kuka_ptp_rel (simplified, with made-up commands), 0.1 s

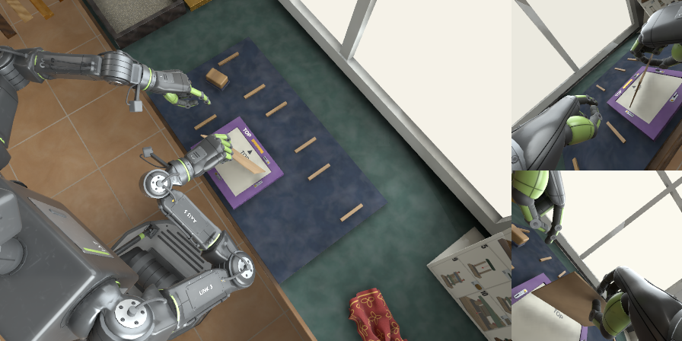R joints 39 16 -62 126 -30 -108 48, 470 -80 153, 52 -30 -80, 83 -2 55, 0, tips 18 38 106, 19 52 108, 7 45 63, -10 43 56, -22 42 51. L joints 72 50 -73 110 65 -55 31, 504 111 136, 2 -16 -99, -83 55 -10, 0, tips 33 -78 94, 29 -109 121, 5 -40 64, -10 -38 58, -22 -38 54. Torso joints 414. Base. Camera 259 -359 1042, 23 20 -95, 64 -77 -1

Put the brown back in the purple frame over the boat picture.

R: PTP_REL {A1 -0.37, A2 0.25, A3 -0.34, A4 -0.15, A5 -0.78, A6 0.40, A7 0.65}
